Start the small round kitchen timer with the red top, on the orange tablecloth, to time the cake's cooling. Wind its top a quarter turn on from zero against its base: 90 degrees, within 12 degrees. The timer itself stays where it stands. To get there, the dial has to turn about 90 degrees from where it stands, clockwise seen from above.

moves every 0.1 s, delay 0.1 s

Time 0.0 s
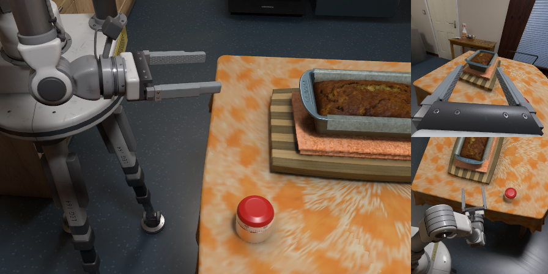C544 R502597391595514527527501404080e433506395

hold
R500501501
R501504503501497501500
R503509506503493504500e499505492
R504514508505490506500e496508487
R504518509506487508500e495512482
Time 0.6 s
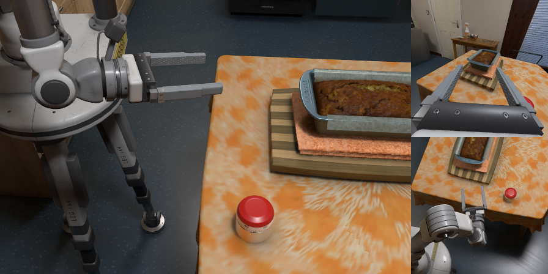C544 R502599393593516534533505406080e432507391

R504524509506484510500e494515478
R504526505504483512500e491518475
R504528498501484513500e488520473
R504527488497486512500e485521472
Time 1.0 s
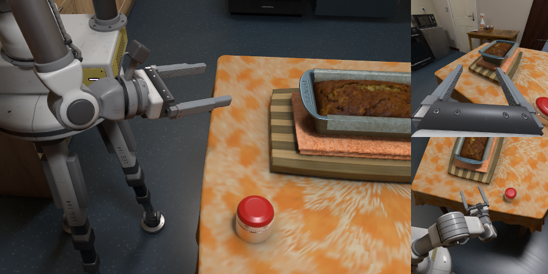C544 R504610396579526555552518417080e429515381

R506526477494490511500e481523472
R510523465491494509500e478524474
R513519453488499507500e477524476
R514513445487503505500e476522480
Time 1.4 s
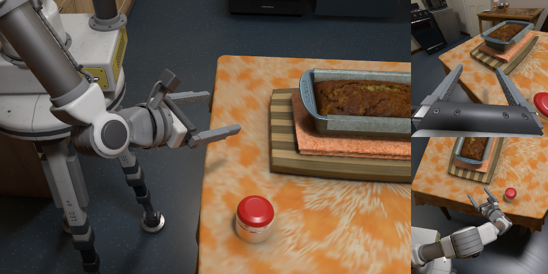C544 R507619387567541562560519422080e422523372

R514506442487507503500e476520483
R513501441488509502500e478518486
R510497446490510500500e481514490
R507495457492508499500e485511493
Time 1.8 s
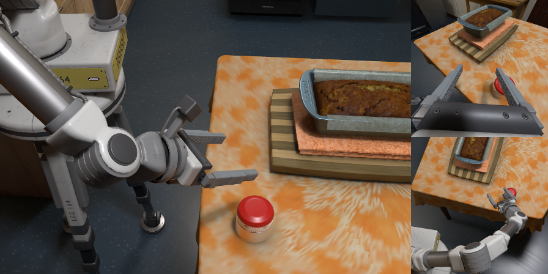C544 R513622360570555546551506414080e411533364

R504496472495506499500e490507496
R502498487e495503498
R501499497499501500500e498500500
hold
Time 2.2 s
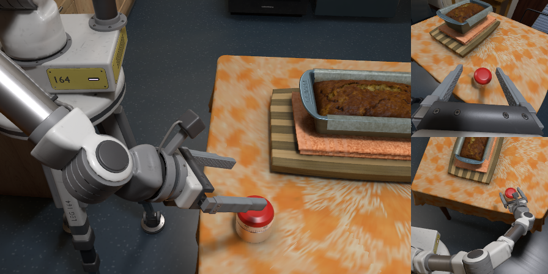C544 R515621350573557537545501411080e409535362

hold
R500502499
R505513496
R510525493
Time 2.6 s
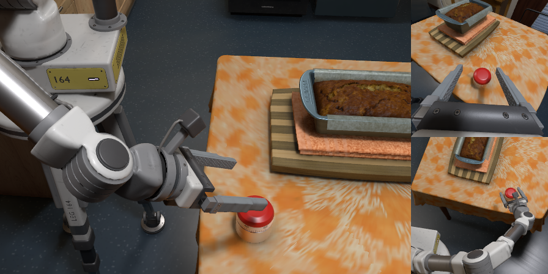C544 R515621350573558537545500411080e409535362

R513532496
R513532501
R510525503
R507516503
